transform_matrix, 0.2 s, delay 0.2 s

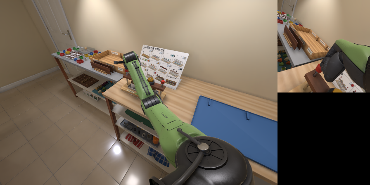R 739 -417 1050, 35 -11 -93, 78 -52 35, 0, tips 21 44 81, 17 48 124, 6 43 74, -10 41 66. Base. Head -38 41. Camera 113 -50 1432, 60 -46 -66, -61 -79 0
matrix: 0.520 0.780 0.347 0.739 0.849 -0.518 -0.108 -0.417 0.096 0.351 -0.932 1.050; gripper: 0.000; thumb: 0.021 0.044 0.081; index: 0.017 0.048 0.124; middle: 0.006 0.043 0.074; ring: -0.010 0.041 0.066
base: 0.000 0.000 0.000
head: -0.661 0.721

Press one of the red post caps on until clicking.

matrix: 0.522 0.788 0.326 0.740 0.848 -0.521 -0.100 -0.418 0.091 0.329 -0.940 1.022; thumb: 0.022 0.044 0.081; index: 0.016 0.050 0.125; ring: -0.010 0.040 0.067
head: -0.658 0.722
